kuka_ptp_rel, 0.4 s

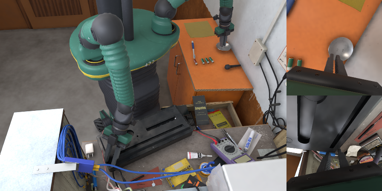R joints 8 47 3 129 62 -38 -7, 446 -365 63, 29 -55 -78, 89 46 1, 24. L joints 77 52 -7 105 39 15 -133, 140 662 28, 10 18 -98, 25 95 20, 8. Torso joints 650. Base. Camera 827 -453 942, -53 36 -77, 56 83 0

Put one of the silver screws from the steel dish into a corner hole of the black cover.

R: PTP_REL {A1 -0.99, A2 -5.06, A3 -0.30, A4 1.64, A5 4.77, A6 1.93, A7 -4.19}
R: GRIP(23.5)
L: PTP_REL {A1 -0.02, A2 0.07, A3 -0.01, A4 -0.07, A5 0.00, A6 0.02, A7 0.02}
L: GRIP(9.1)
